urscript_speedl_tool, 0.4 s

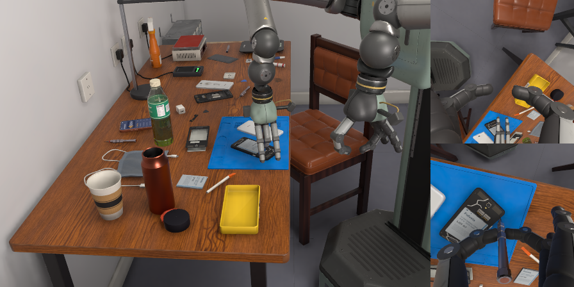R 91 708 1222, 0 100 0, 14 0 -99, 5, tips 0 -13 129, 23 81 144, 0 10 130, -23 81 144. L 266 552 884, -17 98 -8, -91 -18 -37, 26, tips 0 23 129, 23 -102 129, 0 -21 131, -23 -102 129. Base. Camera 770, -4 49 87, 100 8 0

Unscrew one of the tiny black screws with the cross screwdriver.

speedl(in_tool([0.008, 0.000, 0.000, 0.01, 0.00, -2.22]), a=5) # right
rq_move(255) # right
set_thumb([0.000, 0.000, 0.000]) # right
set_index([0.000, 0.000, 0.000]) # right
set_middle([0.000, 0.000, 0.000]) # right
set_ring([0.000, 0.000, 0.000]) # right
speedl(in_tool([0.000, 0.000, 0.000, 0.00, 0.00, 0.00]), a=5) # left
rq_move(201) # left
set_thumb([0.000, 0.000, 0.000]) # left
set_index([0.000, 0.000, 0.000]) # left
set_middle([0.000, 0.000, 0.000]) # left
set_ring([0.000, 0.000, 0.000]) # left
set_base([0.000, 0.000, 0.000])
